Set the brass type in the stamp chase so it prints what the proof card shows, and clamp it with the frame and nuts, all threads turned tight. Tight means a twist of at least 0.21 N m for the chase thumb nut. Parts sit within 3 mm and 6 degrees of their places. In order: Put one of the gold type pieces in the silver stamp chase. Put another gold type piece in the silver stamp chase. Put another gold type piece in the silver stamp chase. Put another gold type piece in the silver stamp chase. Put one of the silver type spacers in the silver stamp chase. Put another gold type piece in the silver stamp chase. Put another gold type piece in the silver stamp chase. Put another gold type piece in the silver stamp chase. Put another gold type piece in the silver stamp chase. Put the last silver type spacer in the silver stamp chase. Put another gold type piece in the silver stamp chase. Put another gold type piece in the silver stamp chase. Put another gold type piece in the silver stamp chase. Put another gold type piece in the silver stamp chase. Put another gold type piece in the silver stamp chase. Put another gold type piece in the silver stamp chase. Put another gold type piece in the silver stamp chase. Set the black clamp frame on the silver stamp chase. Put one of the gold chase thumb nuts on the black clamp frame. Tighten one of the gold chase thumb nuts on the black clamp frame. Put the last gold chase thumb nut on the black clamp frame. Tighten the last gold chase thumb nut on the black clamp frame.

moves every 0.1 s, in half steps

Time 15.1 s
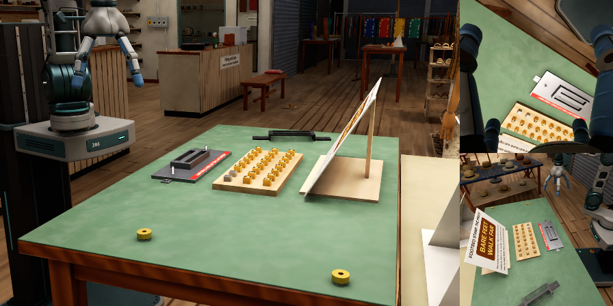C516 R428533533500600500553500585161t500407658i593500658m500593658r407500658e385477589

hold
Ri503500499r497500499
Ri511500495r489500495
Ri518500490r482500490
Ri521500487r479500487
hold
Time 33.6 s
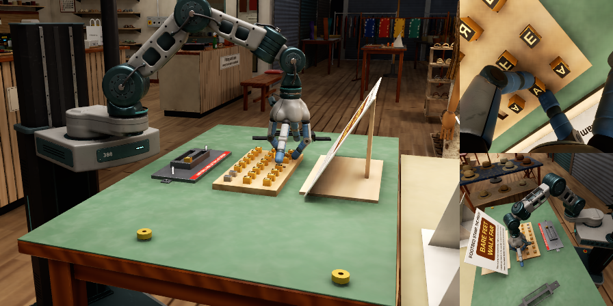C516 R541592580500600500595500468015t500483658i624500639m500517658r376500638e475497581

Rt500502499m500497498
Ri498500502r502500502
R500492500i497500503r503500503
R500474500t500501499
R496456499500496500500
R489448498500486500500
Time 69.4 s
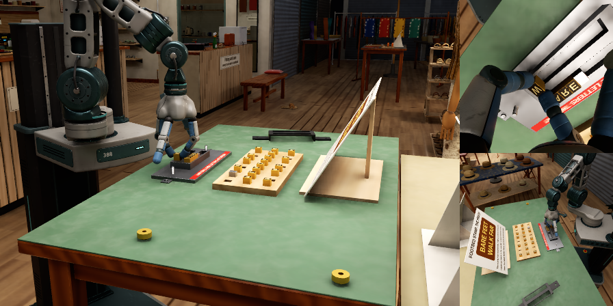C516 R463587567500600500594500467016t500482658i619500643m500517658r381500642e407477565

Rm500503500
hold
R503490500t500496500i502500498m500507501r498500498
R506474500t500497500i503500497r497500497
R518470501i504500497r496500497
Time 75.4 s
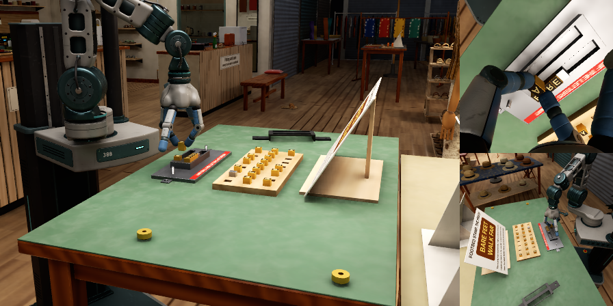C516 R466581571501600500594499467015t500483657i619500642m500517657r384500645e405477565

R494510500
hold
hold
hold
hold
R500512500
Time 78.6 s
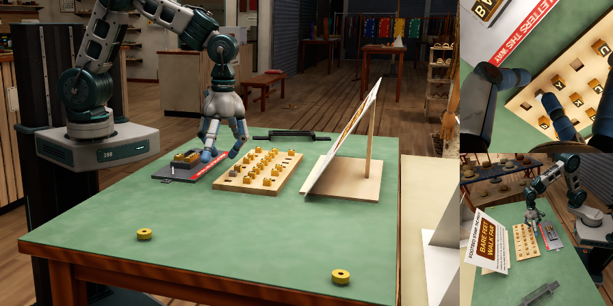C516 R497583548499600501594501467027t500477658i624500639m500523657r376500638e433483560

R584502441
R573502450
R559506462
R539514476
R522522488
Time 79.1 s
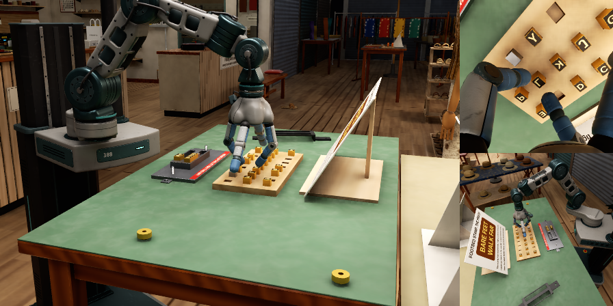C516 R512585537499600501594501467027t500477658i624500639m500523657r376500638e448491555

R510516495
hold
hold
hold
R499512499t500503499m500497499
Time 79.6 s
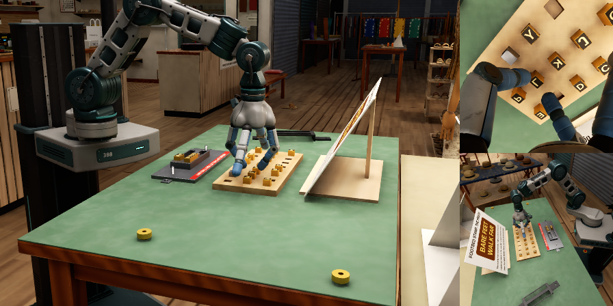C516 R513586537500600500594500467027t500477658i624500639m500523657r376500638e450492555

R499522499i498500502r502500502
R500524500t500502499i500500499m500498499r501500500
R501520501t500499501m500500501r499500499
R500512500t500499501
R500504500r499500499
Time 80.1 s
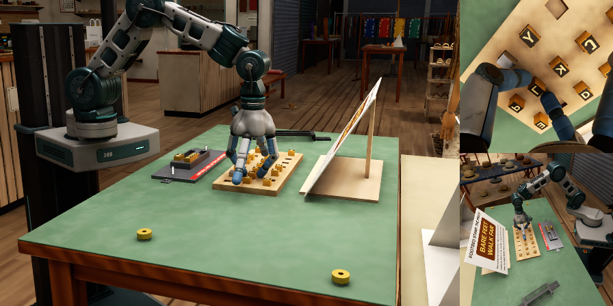C516 R513591536500600500594500467024t500479658i624500638m500521657r376500638e451493554

hold
Rt500506500m500495500
hold
Rt500506500m500494500
Rt500504500m500497500
Rt500503498i499500501m500496498r502500502
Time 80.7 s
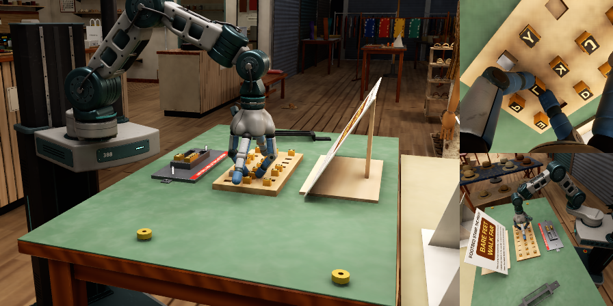C516 R513591537500600500594500467015t500484659i624500638m500518659r376500638e451493554

Ri498500502r504500503
R500498500i497500503r504500504
R500484500t500502499r504500503
R499468501i498500502r504500503
R494456503
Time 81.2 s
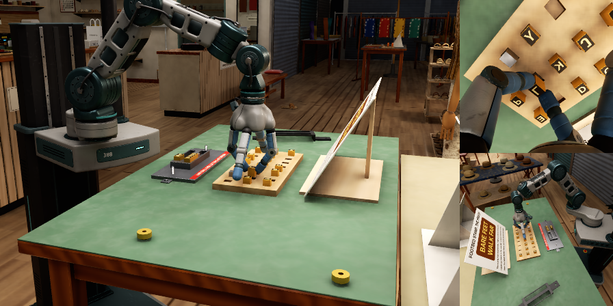C516 R513587537500600500594500467015t500484658i621500641m500518658r382500643e450492555

R489452509
R473462521
R455478535i499500501r501500501
R437490548
R426496557
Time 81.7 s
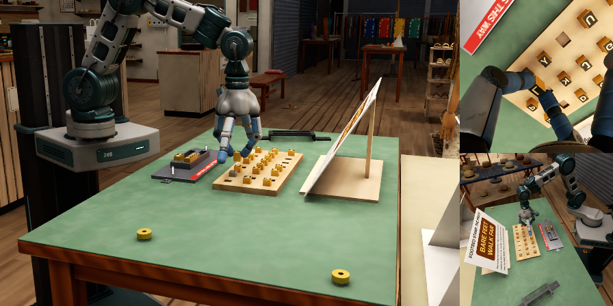C516 R502580545501600500594499467015t500484658i620500642m500518658r384500645e439485559

R419498564
R418498566
R418496566
R418496566
R419498564
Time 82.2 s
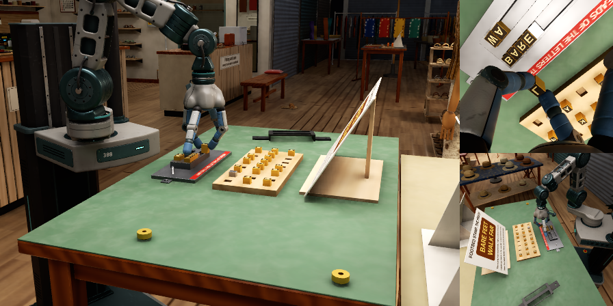C516 R483580561501600499594499467015t500484658i619500642m500518658r384500645e419479565

R422498561
R432500554
R447502543
R466512528
R482522516
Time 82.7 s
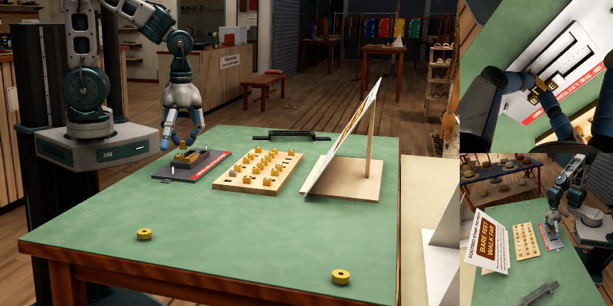C516 R467581574501600500594499467015t500484658i619500642m500518658r384500645e406477565

R495516506
R499506501
hold
hold
hold
R500510500
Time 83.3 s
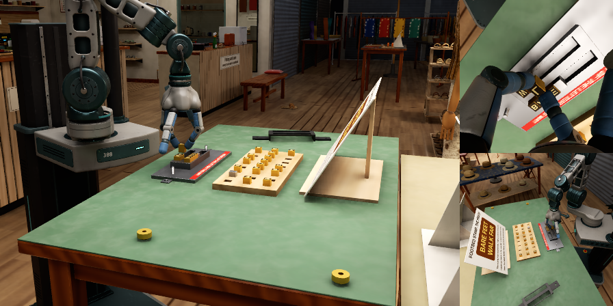C516 R466583574500600500594500467015t500484658i619500642m500518658r384500645e407477565

R500520500
R500524500
R499520499
R498510496
R500502494
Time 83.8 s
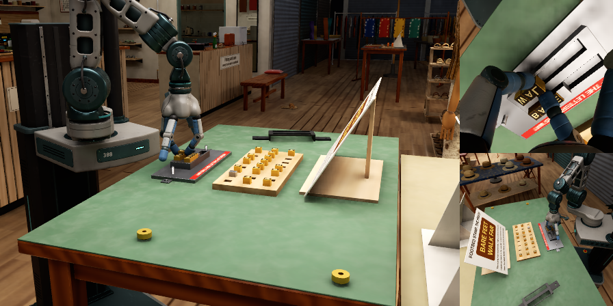C516 R466588574500600500594500467015t500484658i619500642m500517657r384500645e410477566

hold
hold
R500500500
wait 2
Rt500501499m500499499
Rt500499500m500499500
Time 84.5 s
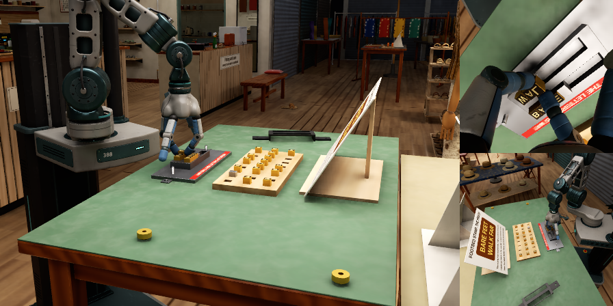C516 R466588574500600500594500467015t500483658i619500642m500517657r384500645e410477566

Rt500498500m500502500
Rt500497500m500503500
hold
hold
R501492499t500496500i502500498m500507501r497500498
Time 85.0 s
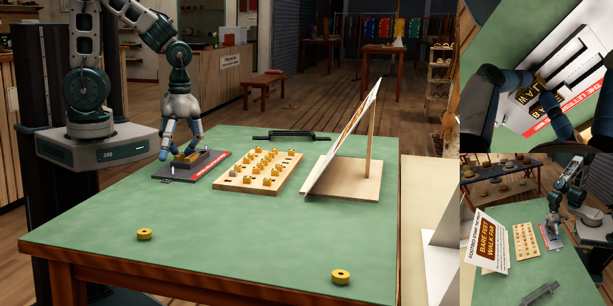C516 R466588574500600500594500467019t500480658i619500642m500518657r384500645e410477566

R503476497i503500497m500508501r495500496
R512470492i504500497m500508501r494500495
R529478483i503500497m500501500r495500496
R551490474
R571498464r498500498
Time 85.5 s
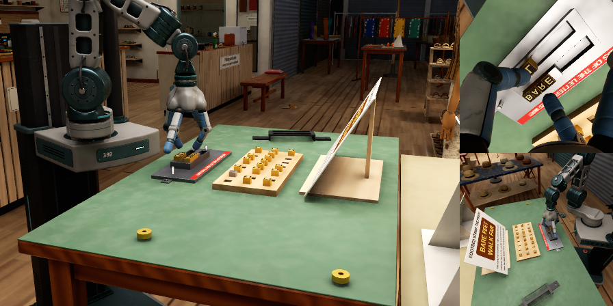C516 R472582570500600500594500467029t500476658i623500639m500525657r378500640e412477566

R583500457i501500499m500498500e572514493
R588502451t500501500m500499500r499500499
R590502449
R594502451
R596502452
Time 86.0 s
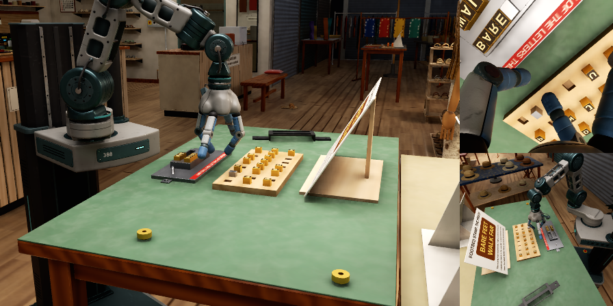C516 R495583558499600501594501467027t500477658i624500638m500523657r376500639e432482563

R591502451
R583502457
R571504464
R551510474
R529520483
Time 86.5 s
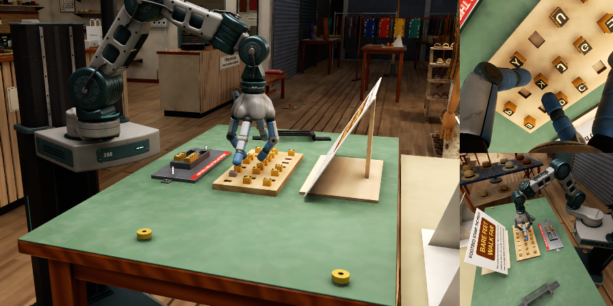C516 R515584547499600501594501467027t500477658i624500638m500523657r376500639e450490560

R514520494
R504510498
hold
R500500500
hold
R500502500t500501500m500499500
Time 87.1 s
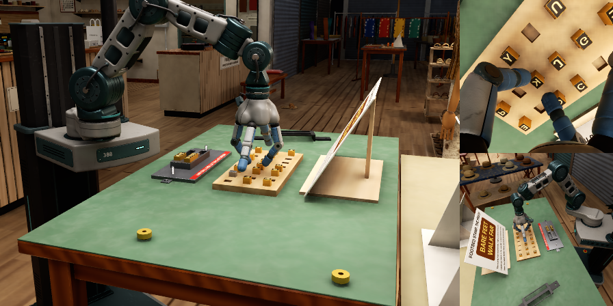C516 R516587546500600500594500467027t500477658i624500638m500523657r376500639e452491559

R500510500t500503499i499500501m500497499r501500501
R500520500t500501500i500500499m500499500r500500499
R500524500m500499500
R500522500t500505500i501500499m500496500r499500499
R500512500
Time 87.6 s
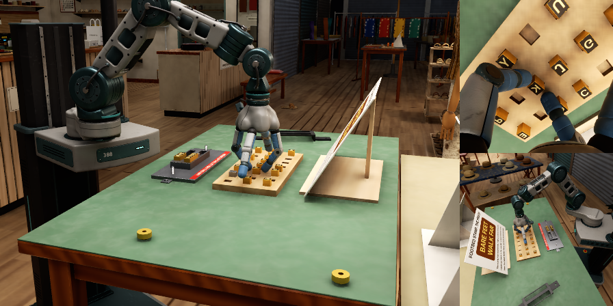C516 R517591546500600500594500467023t500480658i624500638m500521657r377500638e454493559

Rt500506500m500496500
Rt500501500m500496500
Rm500496500
Rt500503498i499500501m500497498r501500501
R500498500t500504498i496500504m500498498r504500504
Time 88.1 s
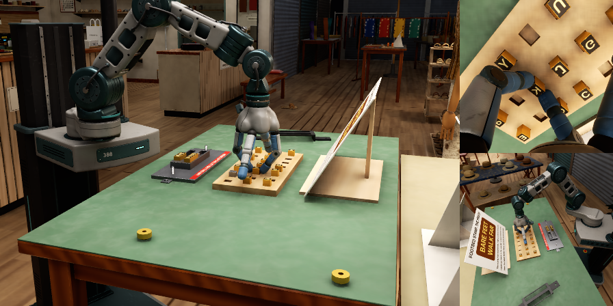C516 R517591546500600500594500467015t500483658i624500638m500517658r376500638e454493559

R499484499i495500505r505500505
R497466500t500503499m500498499
R494450503500490500500i498500501m500497499r501500501
R488448510500476500500
R474462517500450500500
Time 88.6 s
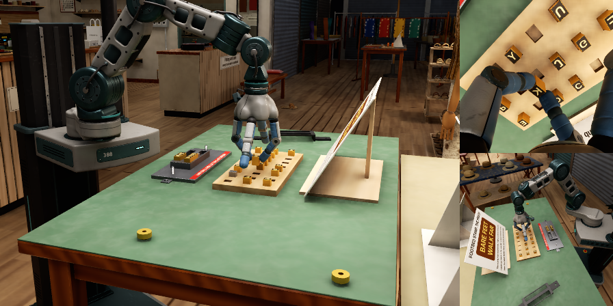C516 R515583547500600500597500475015t500484657i620500642m500519657r380500642e450489560

R459482524500426500500
R449494532500408500500
R445498536499398501500
R441498538499394501500e447488508
R442498536500392500500
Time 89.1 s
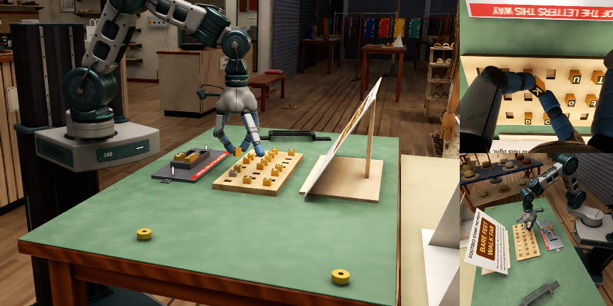C516 R502580555501600500584500554015t500484657i620500642m500519657r380500642e437485562

R441498535500392500500
R444498538499392501500
R442498539500394503500
R441496538500394503500
R441498535499394501500
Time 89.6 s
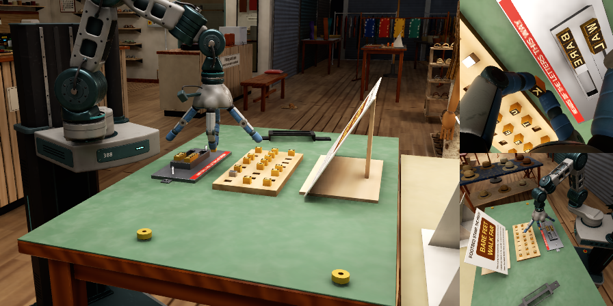C516 R487580565501600500501500600015t500484657i620500642m500519657r380500642e423481565

R442498536500392500500
R442498536501392501500
R443498535499394501500
R450498533499406501500
R457500529499420501500
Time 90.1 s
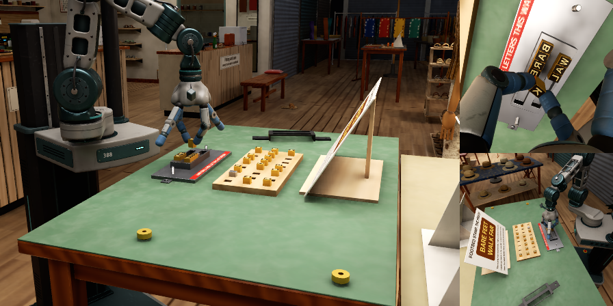C516 R472579575501600499419501558015t500484657i620500642m500519657r380500642e410478566

R470512518501444501500
R482522511501468501500
R493518505
R499506501500496500500
R500500500500500500500
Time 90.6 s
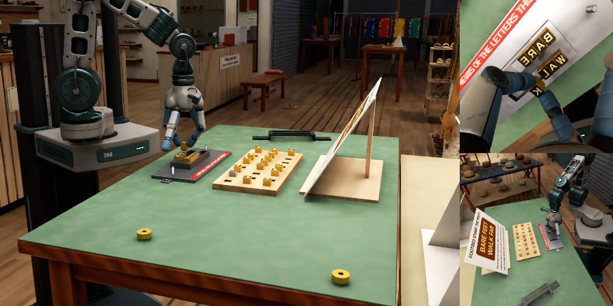C516 R468583578500600500406500533015t500484657i620500642m500519657r380500642e408478566

hold
hold
R499510499500502500500
R499520499500504500500
R499524499500504500500
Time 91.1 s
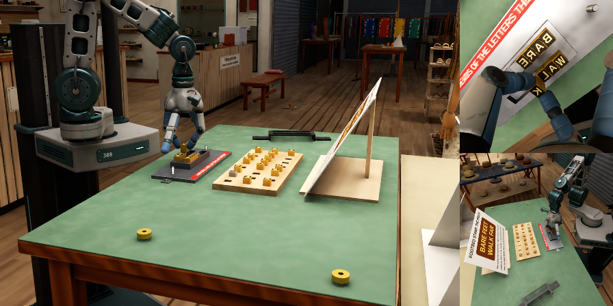C516 R468584577500600500406500534015t500484657i620500642m500519657r380500642e410478566

R499520499
R498512496
R500504494
hold
hold
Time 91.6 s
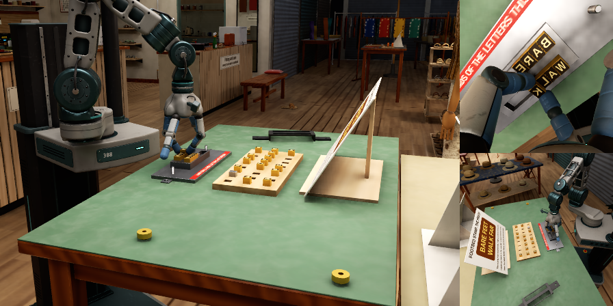C516 R467588577500600500406500535015t500485657i620500642m500519658r380500642e411478566

hold
Rt500501500m500498499
Rt500499500m500499500
Rt500498500m500502500
Rt500497500m500502500
hold
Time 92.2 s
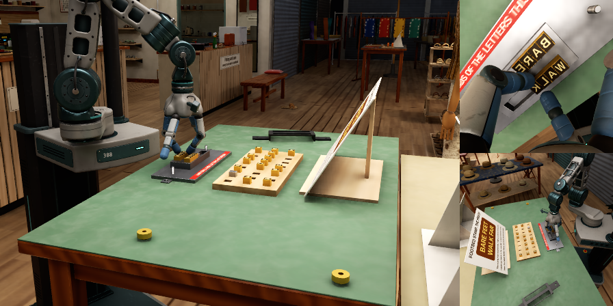C516 R467588577500600500406500535018t500484657i620500642m500520658r380500642e411478566

hold
R500490500500502500500t500494501m500503500
R501476499500504500500t500493501
R507470493500516500500t500494500m500502500
R515478484500538500500t500498500i502500498r498500498
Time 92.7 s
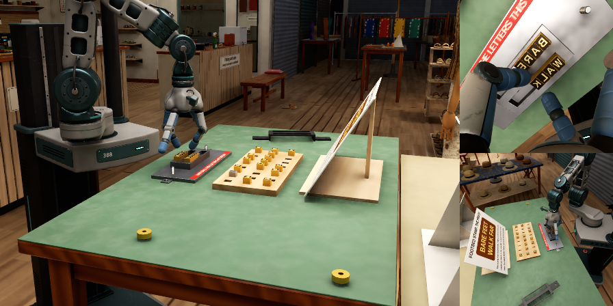C516 R468583575500600500410500543028t500477657i620500642m500523658r380500642e409478566

R524490476500562500500i503500497r497500497
R533498467503582500500i504500497r497500497
R535500462503594500500
R536502460501598501500i502500498r498500498
R538502462500598500500
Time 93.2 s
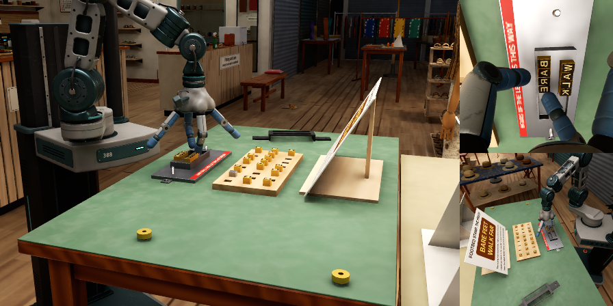C516 R477582566500600501468499595027t500477657i623500639m500523658r377500639e415479565

R538502462500600500500r499500499
R536502460501600501500e531512487
R536502460501600501500e530516485
R536502460500600500500e531512487
R539502460501600499500
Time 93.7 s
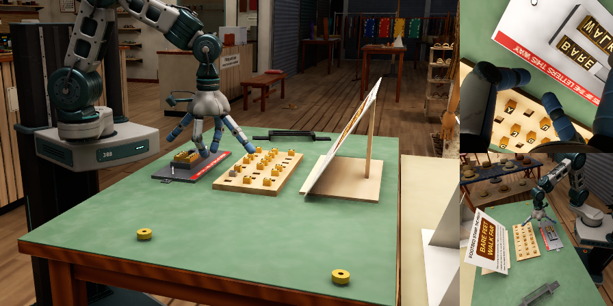C516 R487583556500600501556499583027t500477657i624500638m500523658r376500638e423482562

R539502460503598500500
R538500459501598501500
R538500462501600501500
R538502462501600501500
R535502464501592501500
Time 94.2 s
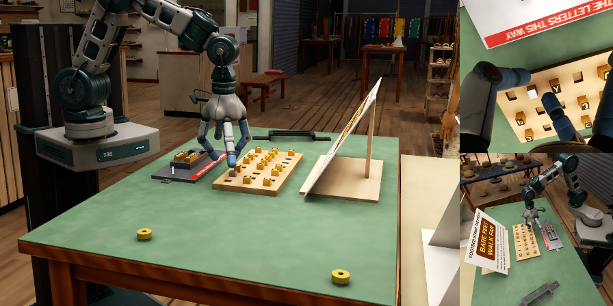C516 R497583545501600503600499506027t500477657i624500638m500523658r376500638e433484558

R530502468501580501500
R523510475500562500500
R515520484500538500500
R507522493500518500500
hold
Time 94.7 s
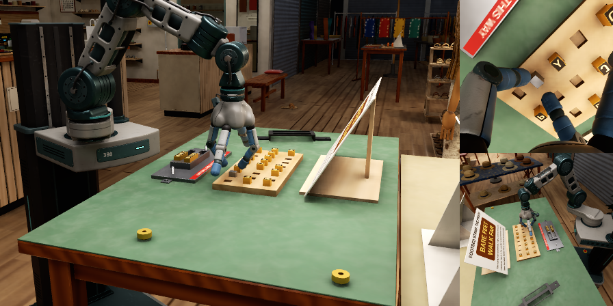C516 R501587541501600503594500466027t500477657i624500638m500523658r376500638e439487555

hold
hold
hold
R500512500t500501500m500498500
R501522501t500502499i499500501m500496498r502500502
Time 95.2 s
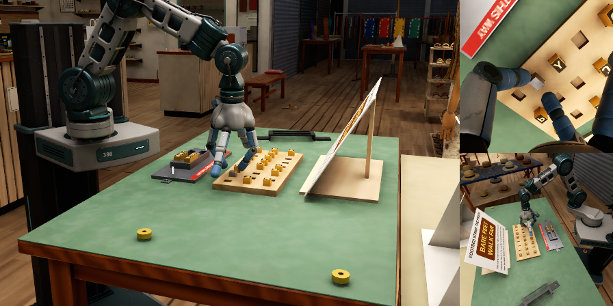C516 R501588541501600503594500467027t500477657i624500638m500523658r376500638e440487555

R503524500500502500500t500501500i500500499m500499500r500500499
R503520500t500501500r500500499
R500512500i501500499r499500499
hold
Rt500505500m500495500
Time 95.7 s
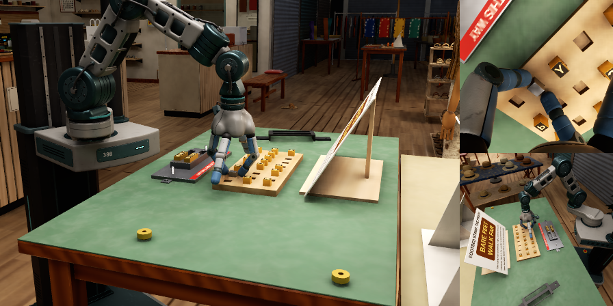C516 R501592541501600503594500466024t500479657i624500638m500521657r376500638e442488555

hold
Rt500505500
Rt500505500m500495500
Rt500501499i499500501m500498499
Rt500501499i496500503m500497498r504500503
R500500500i495500505r506500505
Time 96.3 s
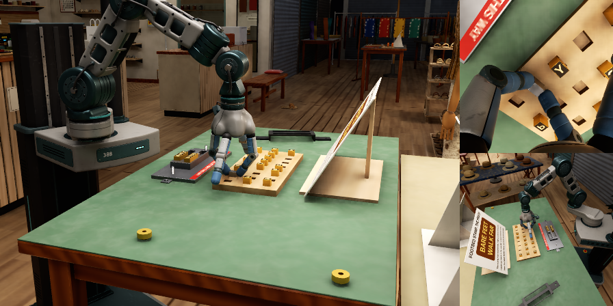C516 R502592541501600503594500466016t500483657i622500640m500517657r378500639e442488555

R497486500i494500505r506500505
R499468501
R496454504r503500503
R491450513i498500502
R474462531
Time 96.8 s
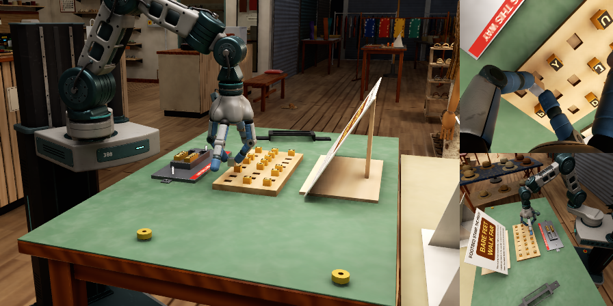C516 R500582543501600503594500466016t500483657i617500644m500517657r383500644e437485557

R460480547r500500499
R445492563i501500499r498500498
R437496575i503500498r499500499
R431496581r501500501
R430496582
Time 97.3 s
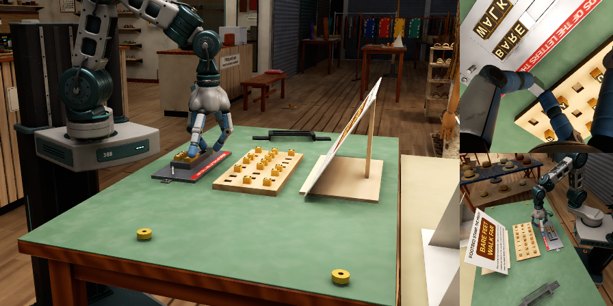C516 R484580561502600502594499466016t500483657i619500643m500517657r383500644e423479563

R430498582501498501500
R434498581
R444498570
R454502556
R469514537
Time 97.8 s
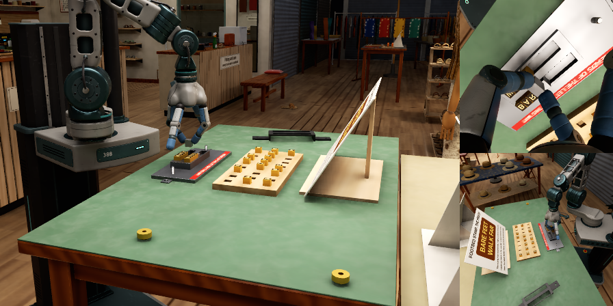C516 R470581579502600502594499467015t500483657i619500643m500517657r384500645e409477566

R484522521
R495516509
hold
hold
hold
R500500500
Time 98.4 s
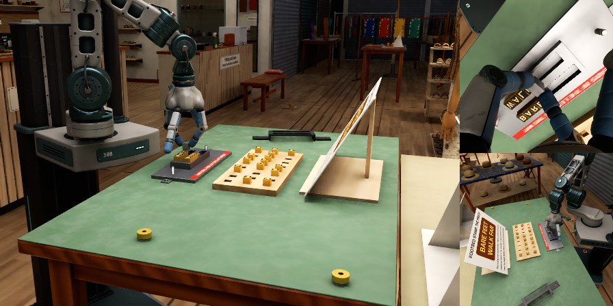C516 R468583581501600503594500467015t500483657i619500643m500517657r384500645e410477566

R500506500
R500516500
R501522499
R501522499
R500514497
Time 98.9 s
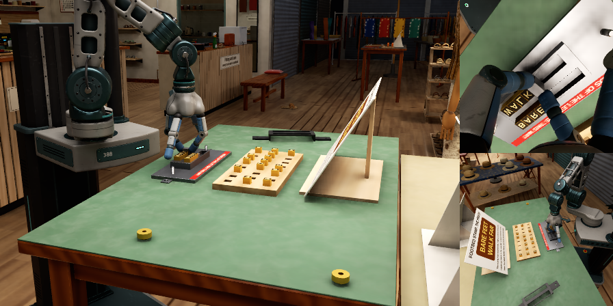C516 R469588581501600503594500467015t500483657i619500643m500517657r384500645e413477567

R498506496
hold
hold
R499500499
hold
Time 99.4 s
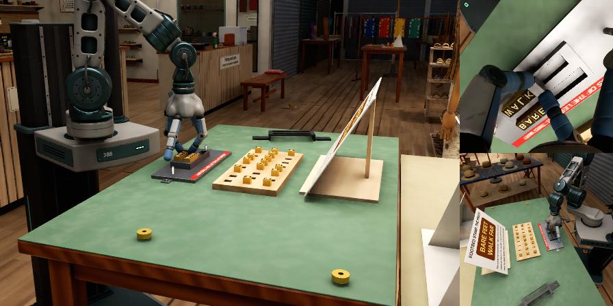C516 R468588580501600503594500467015t500483657i619500643m500517657r384500645e413477567

hold
R500500500m500499500
Rt500501500
Rt500499500m500501500
Rt500498500m500502500
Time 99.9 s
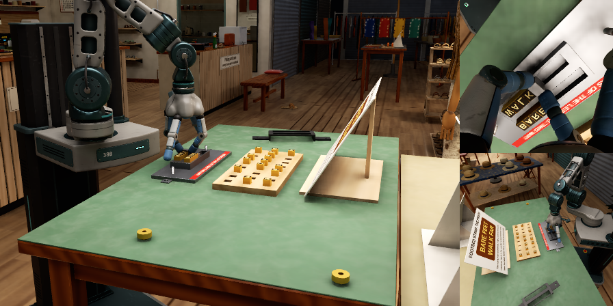C516 R468588580501600503594500467017t500482658i619500643m500517657r384500645e413477567

hold
hold
R501498499t500497500m500505500
R503484500t500497500m500506500
R508470500m500506501
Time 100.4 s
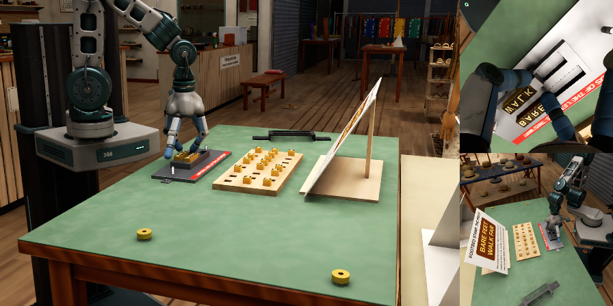C516 R469586580501600503594500467024t500478657i619500643m500522657r384500645e412477567

R524472498t500498500i501500499m500503501r498500498
R545484495i503500497m500500501r495500496
R571494494499500501500i504500496r494500495
R590498493497500500500r495500495e575516509
R600502491r497500497
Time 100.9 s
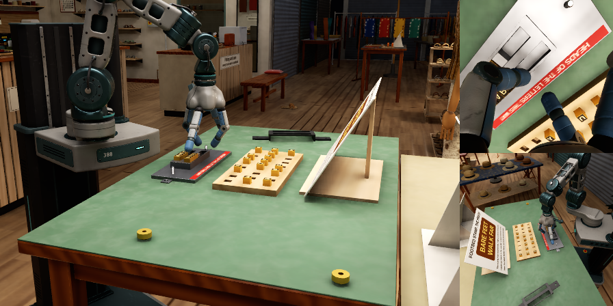C516 R485583579500600502594500467027t500477657i623500639m500523658r378500640e422479568

R603502488i501500499r498500498
R607500490499500499500i501500499
R607502493497500500500
R606502491
R601502490
